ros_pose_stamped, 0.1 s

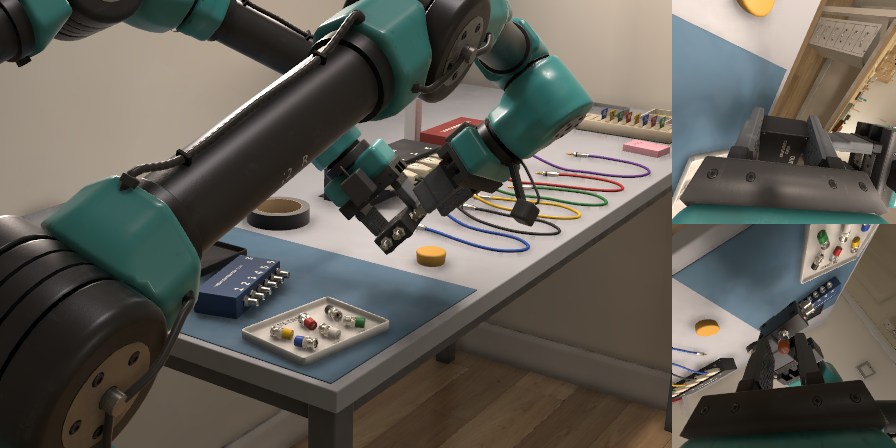R 780 -128 143, -18 68 -71, -93 11 35, 28. L 799 -75 96, 19 -69 -70, 18 -68 71, 48. Camera -427 -697 563, 81 48 -33, 51 -86 1
right_pose: {position: {x: 0.7802, y: -0.1278, z: 0.1426}, orientation: {x: -0.566, y: 0.730, z: 0.354, w: 0.148}}
right_gripper: {position: 0.0285}
left_pose: {position: {x: 0.7987, y: -0.0753, z: 0.0961}, orientation: {x: 0.915, y: 0.122, z: 0.050, w: 0.382}}
left_gripper: {position: 0.0475}

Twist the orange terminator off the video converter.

right_pose: {position: {x: 0.7794, y: -0.1241, z: 0.1390}, orientation: {x: -0.566, y: 0.730, z: 0.354, w: 0.147}}
left_pose: {position: {x: 0.7987, y: -0.0752, z: 0.0964}, orientation: {x: 0.915, y: 0.122, z: 0.050, w: 0.382}}
left_gripper: {position: 0.0376}
